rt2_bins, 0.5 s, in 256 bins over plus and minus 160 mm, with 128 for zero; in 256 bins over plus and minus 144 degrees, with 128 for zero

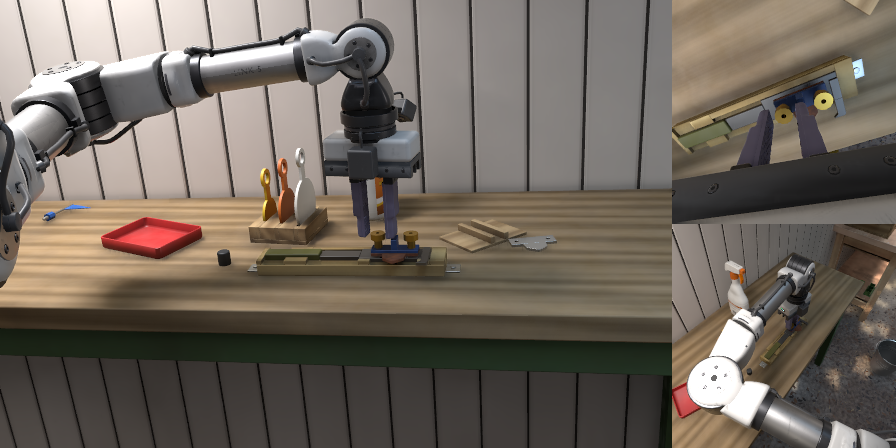R 700 176 59, 0 0 -100, 73 -68 0, 26. Base. Camera 342 -650 401, 32 88 -35, 92 -37 -9

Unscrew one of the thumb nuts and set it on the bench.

0 128 128 128 128 128 78 231 128 128 128
